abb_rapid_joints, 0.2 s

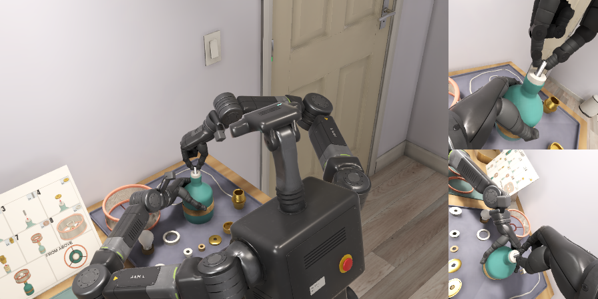R joints 113 34 -75 107 86 -74 29, 503 -25 954, 1 0 -100, 68 74 1, 0, tips 16 37 124, 17 55 125, 6 45 63, -10 43 56, -22 42 51. L joints 81 40 -73 104 99 -37 38, 494 -32 835, -41 -71 -57, -86 50 -1, 96, tips 16 9 122, 21 -106 123, 4 -99 126, -12 -100 122, -28 -99 105. Torso joints 140. Base. Camera -534 694 1910, 63 -51 -58, -65 -76 -3
T_ROB_R: MoveAbsJ [113.0,33.8,-74.7,107.4,85.8,-74.1,29.1], vmax, fine, tool0;
T_ROB_R: g_MoveTo 0.0;
T_ROB_R: Set_thumb [16.1,37.0,123.6];
T_ROB_R: Set_index [17.0,55.1,124.9];
T_ROB_R: Set_middle [6.5,45.3,62.6];
T_ROB_R: Set_ring [-10.1,43.3,55.8];
T_ROB_R: Set_little [-21.9,41.5,50.6];
T_ROB_L: MoveAbsJ [80.5,40.2,-72.7,104.3,99.3,-36.6,37.8], vmax, fine, tool0;
T_ROB_L: g_MoveTo 96.0;
T_ROB_L: Set_thumb [15.6,9.2,122.5];
T_ROB_L: Set_index [20.9,-105.7,123.4];
T_ROB_L: Set_middle [4.0,-99.0,125.7];
T_ROB_L: Set_ring [-12.4,-99.8,121.9];
T_ROB_L: Set_little [-27.6,-99.2,105.1];
Set_torso [139.5];
Set_base [0.0,0.0,0.0];

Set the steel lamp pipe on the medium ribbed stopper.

T_ROB_R: MoveAbsJ [117.5,31.6,-78.9,111.0,77.7,-80.3,53.8], vmax, fine, tool0;
T_ROB_R: Set_thumb [17.7,49.6,119.3];
T_ROB_R: Set_index [18.6,43.1,120.5];
T_ROB_R: Set_middle [6.4,44.7,62.9];
T_ROB_R: Set_ring [-10.3,42.6,56.2];
T_ROB_R: Set_little [-21.4,41.1,50.9];
T_ROB_L: MoveAbsJ [80.7,40.1,-72.7,104.3,99.2,-36.8,38.1], vmax, fine, tool0;
T_ROB_L: g_MoveTo 81.4;
T_ROB_L: Set_thumb [14.9,7.2,122.8];
T_ROB_L: Set_index [20.6,-102.4,124.4];
T_ROB_L: Set_middle [4.1,-92.9,125.4];
T_ROB_L: Set_ring [-12.4,-97.4,123.1];
T_ROB_L: Set_little [-27.4,-99.3,105.2];
